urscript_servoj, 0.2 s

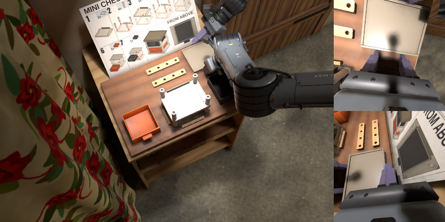R joints 6 39 -33 97 -20 -24 -140, 529 -189 795, 66 39 -64, 51 -86 0, 0. L joints 79 6 -121 84 -38 -14 -73, 455 -67 793, 17 -29 -94, -86 -51 0, 56. Torso joints 616. Base. Camera 495 607 1887, 10 -40 -91, -99 -10 -7
servoj([0.1029, 0.6795, -0.5755, 1.6850, -0.3454, -0.4159, -2.4427]) # right
rq_move(255) # right
servoj([1.3816, 0.0968, -2.1085, 1.4740, -0.6696, -0.2491, -1.2778]) # left
rq_move(103) # left
set_torso([0.616])
set_base([0.000, 0.000, 0.0000])

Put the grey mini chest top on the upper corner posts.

servoj([0.0942, 0.6739, -0.5729, 1.6939, -0.3407, -0.4246, -2.4495]) # right
servoj([1.3801, 0.0881, -2.1063, 1.4613, -0.6696, -0.2443, -1.2793]) # left
set_base([0.000, 0.000, -0.0003])
